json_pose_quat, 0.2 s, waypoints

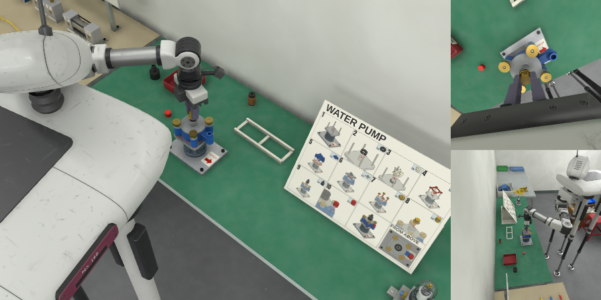R 623 18 177, -1 1 -100, -50 -87 0, 18. Base. Camera -206 -543 1250, 55 30 -78, 47 -88 -1
{"arm": {"position": [0.623, 0.018, 0.177], "rotation": [0.004, -0.966, 0.258, 0.004], "gripper": 0.018}, "base": [0.000, 0.000, 0.000]}

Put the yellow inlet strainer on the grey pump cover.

{"arm": {"position": [0.623, 0.019, 0.168], "gripper": 0.016}}
